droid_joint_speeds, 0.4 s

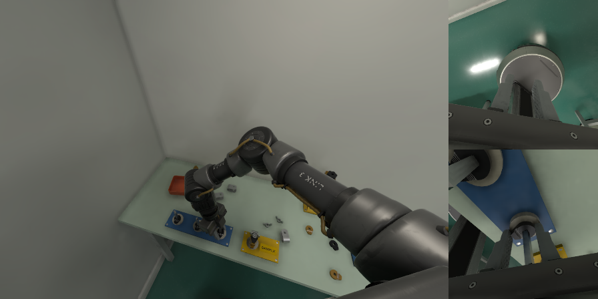R joints 80 -8 -127 78 -66 9 -48, 415 -59 32, -20 -22 -96, 72 -69 0, 36. L joints -32 16 -17 135 20 -100 -147, 190 260 18, 0 0 -100, 50 -87 0, 30. Torso joints 824. Base. Camera 132 -17 747, 73 -15 -67, -21 -98 0

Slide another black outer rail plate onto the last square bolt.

[0.01, 0.00, 0.01, 0.02, -0.01, 0.00, 0.01, 0.53, 0.00, 0.00, 0.00, 0.00, 0.00, 0.00, 0.00, 0.73, 0.000, 0.000, 0.000, 0.000]
